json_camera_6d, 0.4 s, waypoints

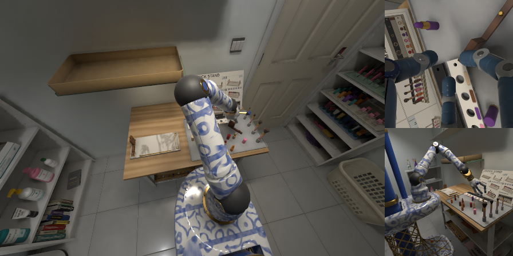R 276 -78 859, 38 13 92, -58 80 13, 31, tips 0 -23 146, 20 12 146, -21 12 146. Base. Head -11 54. Camera 771, 0 -59 -80
{"arm": {"position": [0.276, -0.078, 0.859], "rotation": [0.720, 0.584, -0.376, -0.583, 0.802, 0.130], "gripper": 0.031, "thumb": [0.000, -0.023, 0.146], "index": [0.020, 0.012, 0.146], "middle": [-0.021, 0.012, 0.146]}, "base": [0.000, 0.000, 0.000], "head": [-0.199, 0.934]}

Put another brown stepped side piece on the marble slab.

{"arm": {"position": [0.276, -0.081, 0.862], "rotation": [0.922, 0.147, -0.359, -0.206, 0.969, -0.133], "gripper": 0.022, "thumb": [0.000, -0.018, 0.145], "index": [0.014, 0.008, 0.144], "middle": [-0.015, 0.009, 0.144]}, "base": [0.000, 0.000, 0.000], "head": [-0.197, 0.934]}
